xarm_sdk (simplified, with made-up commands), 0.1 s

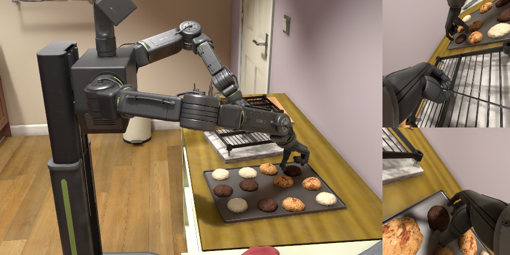R 658 -150 886, 0 0 -100, 89 45 0, 43, tips 13 1 99, 13 77 100, 5 37 63, -9 34 56, -18 33 50. L 529 73 922, 1 -2 -100, -89 45 -2, 10, tips 12 -29 104, 20 -50 105, 5 -51 105, -9 -36 47, -18 -34 45. Camera 319 -1362 1551, 0 92 -39, 100 -1 -1
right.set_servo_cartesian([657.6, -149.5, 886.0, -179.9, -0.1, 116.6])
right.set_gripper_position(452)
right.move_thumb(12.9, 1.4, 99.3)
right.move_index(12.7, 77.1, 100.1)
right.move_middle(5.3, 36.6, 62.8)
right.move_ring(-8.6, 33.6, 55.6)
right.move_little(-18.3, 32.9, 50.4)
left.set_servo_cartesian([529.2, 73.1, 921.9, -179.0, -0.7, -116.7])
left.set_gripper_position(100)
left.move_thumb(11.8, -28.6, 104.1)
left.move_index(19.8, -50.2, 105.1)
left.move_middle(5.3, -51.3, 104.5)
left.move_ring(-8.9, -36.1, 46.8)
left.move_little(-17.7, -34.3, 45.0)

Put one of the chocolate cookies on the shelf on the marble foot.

right.set_servo_cartesian([657.1, -150.1, 870.1, -179.9, 0.0, 116.6])
right.set_gripper_position(448)
right.move_thumb(12.9, 1.7, 99.1)
right.move_index(12.7, 77.0, 100.1)
right.move_middle(5.3, 36.8, 63.1)
right.move_ring(-8.6, 33.6, 54.8)
right.move_little(-18.1, 32.9, 50.5)
left.set_servo_cartesian([529.4, 72.8, 905.2, -179.0, -0.7, -116.7])
left.set_gripper_position(0)
left.move_thumb(12.8, -41.9, 99.4)
left.move_index(19.1, -44.3, 104.0)
left.move_middle(4.7, -45.3, 101.8)
left.move_ring(-9.1, -36.3, 46.3)
left.move_little(-17.1, -34.2, 45.1)
